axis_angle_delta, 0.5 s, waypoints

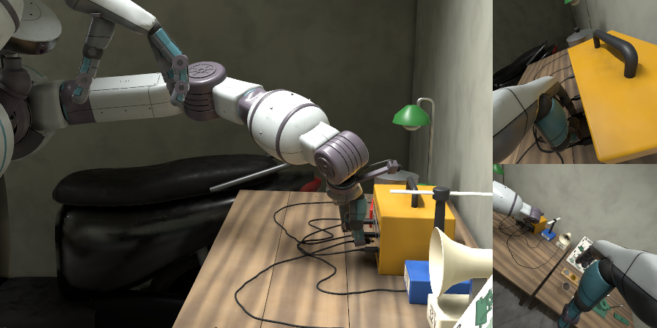R 494 -487 427, 0 0 -100, 100 0 0, 119, tips 21 -14 152, 30 130 154, 6 130 155. L 917 -38 38, 17 -4 -98, 0 -100 4, 0, tips 24 -42 133, 27 -69 136, 9 -55 79. Base. Camera 659 -1546 558, 1 98 -22, 100 -1 0

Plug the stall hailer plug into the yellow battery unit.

right position: 0.0 0.0 0.0
left position: 1.1 -0.1 0.0; rotation: -0.22 -0.68 -0.70 0.8; gripper: 0.0; thumb: 0.1 -0.7 -0.3; index: 0.2 0.6 -0.4; middle: 0.0 0.0 0.0
base: 0.0 0.0 0.0
